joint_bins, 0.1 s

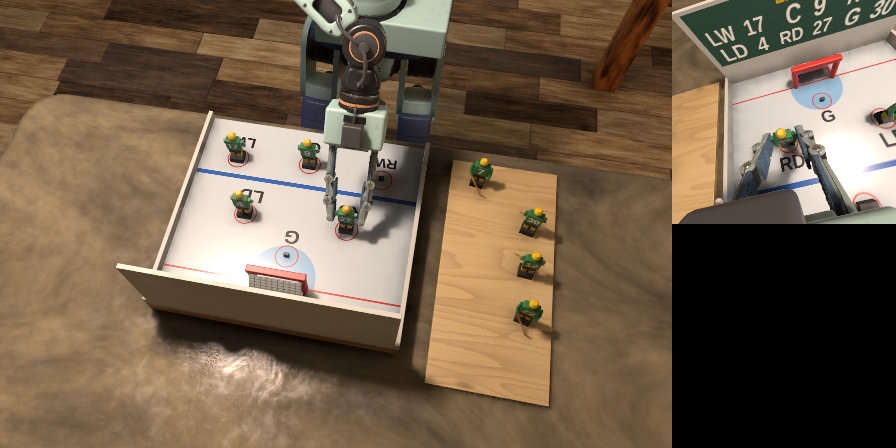R joints 60 51 83 138 -111 51 95, 507 49 94, 60 2 -80, 2 -100 -1, 40. Torso joints 408. Camera 970 152 992, -43 -12 -90, -21 98 -3

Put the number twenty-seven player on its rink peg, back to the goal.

127 129 126 128 126 128 129 3 128
